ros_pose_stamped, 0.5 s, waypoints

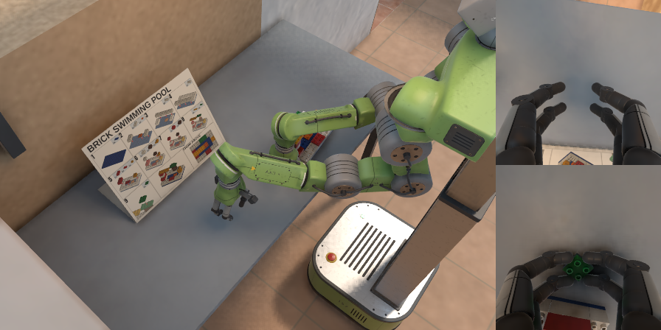R 390 207 -4, 0 0 -100, 92 38 0, 11, tips 19 -14 129, 18 13 129, -18 14 129, -18 -14 129. L 406 447 69, 0 0 -100, -8 100 0, 39, tips 19 27 147, 18 -28 146, -18 -27 146, -18 27 146. Base. Camera -45 920 1249, 36 -44 -82, -77 -64 0
right_pose: {position: {x: 0.3900, y: 0.2074, z: -0.0044}, orientation: {x: 0.555, y: 0.832, z: 0.001, w: 0.001}}
right_gripper: {position: 0.0112}
right_thumb: {thumb_x: 0.0191, thumb_y: -0.0138, thumb_z: 0.1288}
right_index: {index_x: 0.0184, index_y: 0.0134, index_z: 0.1288}
right_middle: {middle_x: -0.0184, middle_y: 0.0136, middle_z: 0.1288}
right_ring: {ring_x: -0.0184, ring_y: -0.0144, ring_z: 0.1288}
left_pose: {position: {x: 0.4061, y: 0.4470, z: 0.0694}, orientation: {x: -0.041, y: 0.999, z: 0.000, w: 0.001}}
left_gripper: {position: 0.0388}
left_thumb: {thumb_x: 0.0185, thumb_y: 0.0272, thumb_z: 0.1468}
left_index: {index_x: 0.0184, index_y: -0.0277, index_z: 0.1465}
left_middle: {middle_x: -0.0184, middle_y: -0.0270, middle_z: 0.1464}
left_ring: {ring_x: -0.0184, ring_y: 0.0271, ring_z: 0.1463}
base: {forward: 0.0000, left: 0.0000, turn_left: 0.000}

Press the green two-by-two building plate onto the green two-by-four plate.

right_pose: {position: {x: 0.3907, y: 0.2062, z: 0.0129}, orientation: {x: 0.555, y: 0.832, z: -0.001, w: 0.002}}
right_gripper: {position: 0.0000}
right_thumb: {thumb_x: 0.0189, thumb_y: -0.0081, thumb_z: 0.1260}
right_index: {index_x: 0.0184, index_y: 0.0030, index_z: 0.1239}
right_middle: {middle_x: -0.0184, middle_y: 0.0040, middle_z: 0.1243}
right_ring: {ring_x: -0.0184, ring_y: -0.0047, ring_z: 0.1241}
left_pose: {position: {x: 0.4065, y: 0.4472, z: 0.0691}, orientation: {x: -0.041, y: 0.999, z: 0.000, w: 0.000}}
left_gripper: {position: 0.0390}
left_index: {index_x: 0.0184, index_y: -0.0280, index_z: 0.1465}
left_middle: {middle_x: -0.0184, middle_y: -0.0272, middle_z: 0.1465}
left_ring: {ring_x: -0.0184, ring_y: 0.0273, ring_z: 0.1463}
base: {forward: 0.0000, left: -0.0001, turn_left: 0.000}
